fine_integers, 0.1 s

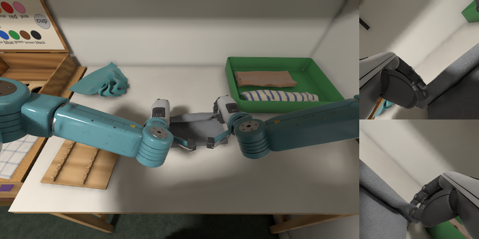R 549 -134 64, 44 3 -90, 90 6 44, 0, tips 18 41 123, 23 57 126, 4 56 124. L 530 51 69, 44 3 -90, -90 -6 -44, 1, tips 15 -40 123, 19 -57 125, 4 -56 125. Base. Head 0 52. Camera 166 0 519, 62 0 -78, 0 -100 0
54891,-13352,6404,19051,20434,4742,26,1758,4134,12271,2334,5743,12561,368,5579,12446,52961,5150,6902,-20309,18930,-4352,91,1512,-4043,12252,1867,-5651,12481,372,-5616,12503,0,0,0,0,9008

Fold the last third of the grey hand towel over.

53962,-13460,6069,18646,20188,5221,0,1824,6149,11364,2005,4067,11812,446,4883,12142,51743,5025,6446,-20022,18500,-4714,0,1830,-6081,11359,1951,-4006,11775,429,-4879,12150,1,1,-2,0,9014
